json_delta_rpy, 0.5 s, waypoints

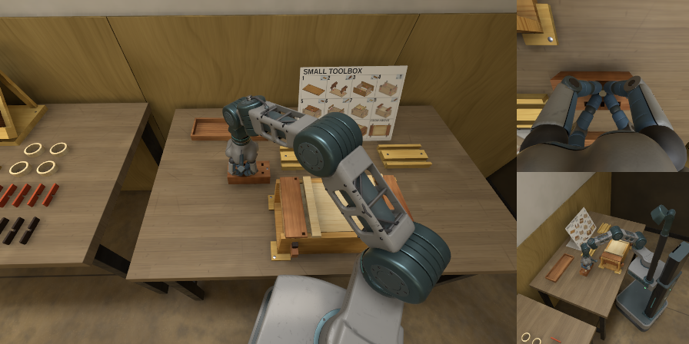R 451 427 871, 0 1 -100, 37 93 1, 12, tips 0 -16 156, 16 0 156, 0 15 157, -16 0 156. Base. Head 22 54. Camera 8 191 1545, 54 22 -81, 37 -93 0

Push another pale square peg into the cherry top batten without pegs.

{"arm": {"position": {"x": -19.2, "y": -27.3, "z": 87.1}, "grip": 0.00, "thumb": {"thumb_x": 0.0, "thumb_y": 8.0, "thumb_z": -3.8}, "index": {"index_x": -12.4, "index_y": 0.0, "index_z": -6.8}, "middle": {"middle_x": 0.0, "middle_y": -14.4, "middle_z": -7.8}, "ring": {"ring_x": 12.3, "ring_y": 0.0, "ring_z": -6.6}}}
